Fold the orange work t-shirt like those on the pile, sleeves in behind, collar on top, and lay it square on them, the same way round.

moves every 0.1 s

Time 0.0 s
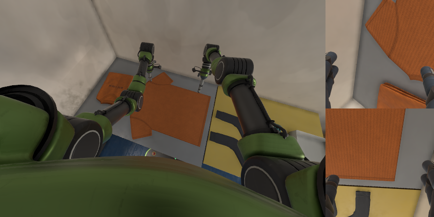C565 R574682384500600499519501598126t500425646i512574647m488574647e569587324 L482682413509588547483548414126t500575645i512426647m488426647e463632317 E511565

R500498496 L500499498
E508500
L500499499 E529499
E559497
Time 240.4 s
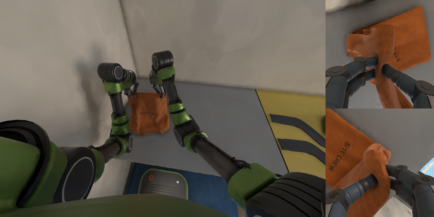C556 R501636364517597481567475430003t500491641i512512644m488512645e531629298 L460634364502600507546493588002t500510642i512491644m488491644e451649294 E508556

R501514517489501496500t500522488 L502514517492499503500
R502515517490502497500 L502514518492499503500
R502515517493502498500 L501514518491499504500
R502515517496503500500m500479490 L501514518491500504500
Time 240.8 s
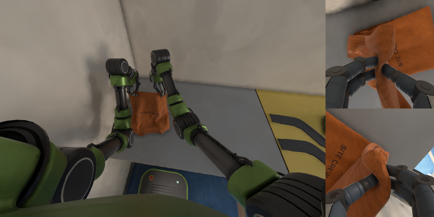C556 R501643371521592467563461433003t500492641i512512644m488512645e530622304 L460640371497600494545507589002t500510642i512491644m488491645e452646299 E508556

R502515517 L501514518491500505500
R502515516500503503500 L501514518491500505500i500519491
R502515516501503503500 L501515518491500505500
R502515516501503503500 L501515518491500504500
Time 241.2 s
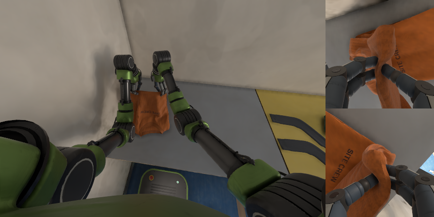C556 R501648376517592465562462431003t500492641i512512644m488512645e531618307 L460646377491598483544519588002t500510642i512490644m488491645e453642305 E508556

R502516516501503503500 L501515517493500504500
R502515516502503503500 L501515517494500503500
R502515516502504502500 L501515517
R502515516502504502500 L501516517499500501500m500519490
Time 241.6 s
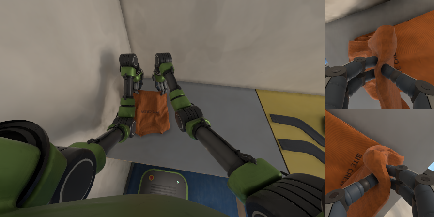C556 R501654383513593465560465428003t500492641i512512644m488512645e532615309 L460652385488596474543528586002t500509642i512490645m488490645e454638309 E508556

R502516516501504501500 L501515517
R502516516501504501500 L501516516
R502516515502504501500 L500516516
R502515515502504501500 L500516516
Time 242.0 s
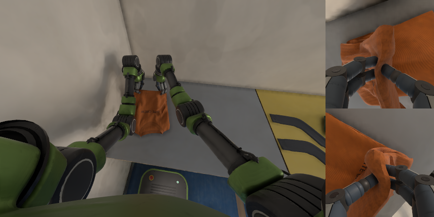C556 R501660390510593466557466425003t500492641i512512644m488512645e533610313 L460659391487596474543529585002t500509642i512490645m488490645e455636312 E508556

R502516515503504501500 L500515517
R502515515504504502500 L501516516
R502516514505504502500 L501516516
R502515514506504502500 L501516516
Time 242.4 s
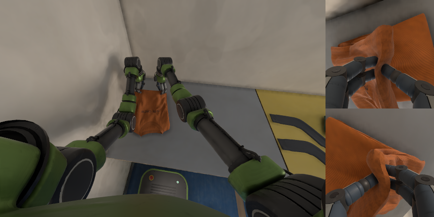C556 R501667395507595469553470421003t500492641i512512644m488512645e533605316 L460665398487596474543529585002t500509642i512490645m488490645e455634314 E508556

R502515514506503503500 L500515515
R502514513507502503500 L500515514
R502512511507501503500 L500512512
R502510508506501503500 L501510509
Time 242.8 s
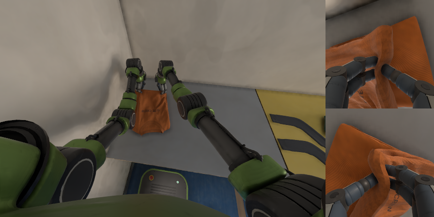C556 R501672401503597476552478418003t500492641i512512644m488512645e534602317 L460671403487596474543529585002t500509642i512490645m488490645e455631317 E508556

R502506505505501503500 L501507506
R502503502 L501504503
R502501499502500501500 L500501501
hold
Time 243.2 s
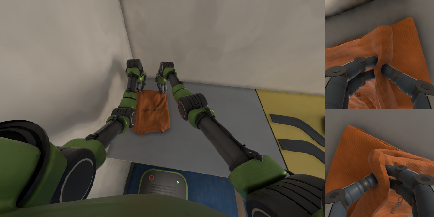C556 R501674402501598479552482417003t500492641i512512644m488512645e535603317 L460672405487596475543528586002t500509642i512490645m488490645e455630318 E508556

L500499499
hold
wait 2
R502500498 L500500500
R502502499501500501500 L500502501
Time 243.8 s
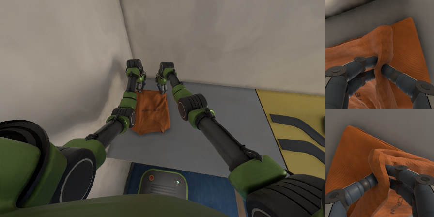C556 R501674403501598479552482417003t500492641i512512644m488512645e535603317 L460673405487596475543528586002t500509642i512490645m488490645e455630318 E508556

R502504501502501501500 L500505503
R502506502503501502500 L501507504
R501507503504501502500 L501508506
R502508503504500502500 L501509506
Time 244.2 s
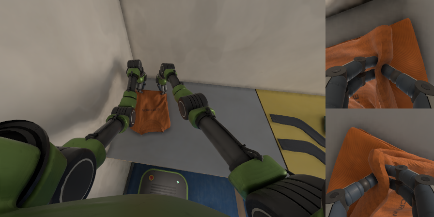C556 R501676404499598482552485416003t500491642i512512644m488512645e535603317 L460675407487596475543528586002t500509642i512490645m488490645e455628320 E508556

R502509503505500502500 L500510507
R502509503505501503500t500523487i500482492 L500510507
R502509503505501503500 L500510507
R502508504505501503500 L500510507
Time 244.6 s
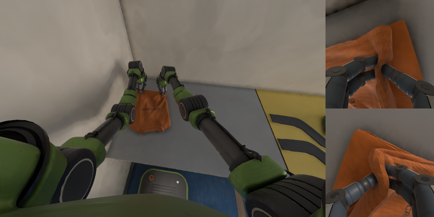C556 R501680406496599487552491415003t500491642i512512644m488512645e536604316 L460679409487596475543528586002t500509642i512490645m488490645e455626322 E508556

R502508504506501503500 L500510507
R502509504506501503500 L500510507
R502509504506501503500 L501509507
R502509504506500503500 L501509506
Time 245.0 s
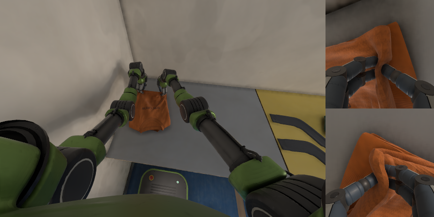C556 R501684409492600494551499414003t500491642i512512644m488512645e537607316 L460684413487596475543528586002t500509642i512490645m488490645e455622325 E508556

R502509504506500504500 L500510506
R502509504507501504500 L500510507501500500500
R502508504507501504500 L500509506
R502508503506501503500 L500508505502500500500
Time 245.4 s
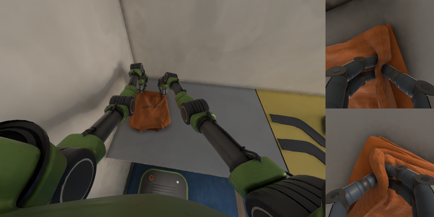C556 R501688412488599502550508414003t500491642i512512644m488512645e538610314 L460688416487596475543528586002t500509642i512490645m488490645e455617329 E508556

R501505502505501502500 L500505503
R501503500 L500503501
R501500498502500501500
hold
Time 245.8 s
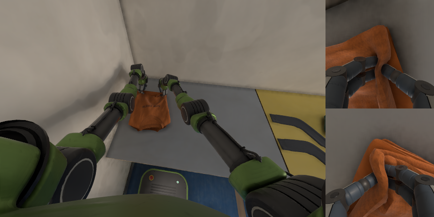C556 R501690414487599506549512414004t500491642i512512644m488512645e538610315 L460690417487596476543527586002t500509642i512490645m488490645e455614330 E508556

hold
hold
hold
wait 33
R502499499502500501500 L500500498
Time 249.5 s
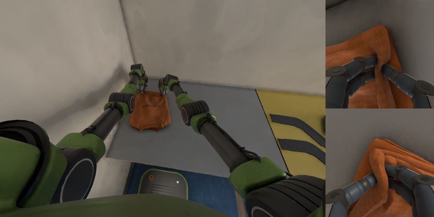C556 R501690414486599507549513414004t500491642i512512644m488512645e539611314 L460690418487596476543527586002t500509642i512490645m488490645e455614330 E508556

R502499500503500502500 L500500499
R502500501504501502500 L500501499499500500500
R502499502504501502500i500481492 L500501499
R502499503503501502500 L500502499
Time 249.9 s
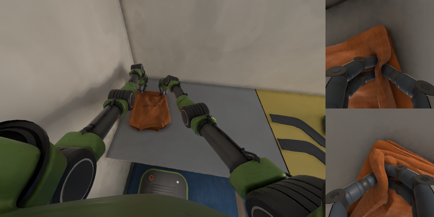C556 R501690415484598511548518414004t500491642i512512644m488512645e539613313 L460690418487596475543528586002t500509642i512490645m488491645e455611332 E508556

R502499502503500502500
R502499501
hold
Rt500524486
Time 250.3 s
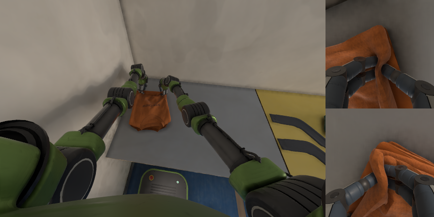C556 R501690416483598513548520415004t500491642i512512644m488512645e539613313 L460691418487596475543528586002t500509642i512490645m488491645e455608334 E508556

hold
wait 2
R501498499t500523487i500483492m500481491 L501500498501500500500t500478488i500518491m500518491
R500498500502501501500t500512494i500491497m500489496 L502500499502500499500t500488495i500510496m500509496
R500497501t500494501i500505501m500504500 L502500500t500505502i500495501m500494501
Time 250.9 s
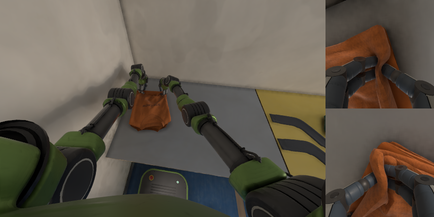C556 R501690417483598514548520415004t500490643i512512644m488512645e539612314 L460691419488596476543527586003t500510642i512490645m488490645e455609333 E508556

R499498500502500501500t500489503i500508502m500508502 L502500500502501499500t500510503i500492502m500491502
R499497500502500501500t500482503i500514502m500515502 L502500500502501499500t500518503i500484502m500484502
R499497500502500501500t500488502i500510502m500509501 L502500500502500499500t500512502i500490501m500490501
R500496499502500501500t500490500i500515501m500510500 L502499500502500499500t500511500i500485500m500485500
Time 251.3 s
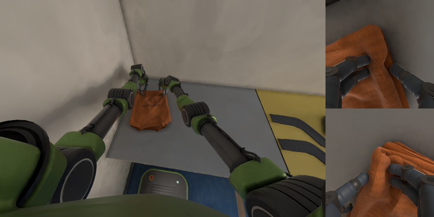C556 R501689418482597516547523415030t500475646i512521646m488522647e539612313 L461691420489597478544525586030t500525646i512477647m488477647e455610333 E508556

R500496499502500501500t500497500m500506500 L502498500502500499500t500503500i500490500m500490500
R500497499502500501500t500495500i500515500m500507500 L502498499502500499500t500505500i500487500m500491500
R500497499502501501500i500512500m500505500 L502498499t500505500i500494500m500496500
R499497499502501501500t500495500i500512500m500505500 L503498499502500500500t500506500i500498500
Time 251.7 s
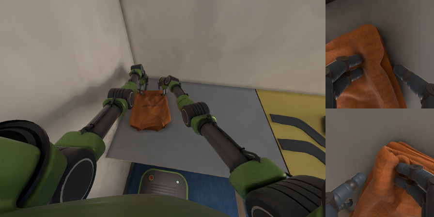C556 R500689419481596519547526415047t500468646i512535646m488530646e539613313 L461692421490597480544522587049t500532646i512464646m488467646e455609333 E508556

R499497499502500501500t500495500i500510500m500505500 L503497500502500499500t500506500i500499500m500497500
R500497499502500501500t500495500i500510500m500505500 L503498500502500499500
R500497499502500501500 L502498500502500499500
R500496499502501502500i500506501 L502498500502500500500
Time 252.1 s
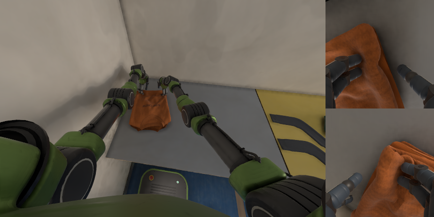C556 R500688420480596521546528416058t500463646i512541646m488535646e539613313 L462691422491598482545520587055t500536646i512464646m488464646e455609333 E508556

R500496500502501502500t500497500i500506501m500503500 L502496501503500499500t500503500i500498500m500497500
R501495501503501502500i500504500m500503500 L502495502503500499500i500498500
R501493503504500502500t500496500i500505500m500505500 L501494504503500499500t500504500i500496500m500496500
R500491504504500502500i500503500 L501493505503500499500t500503500
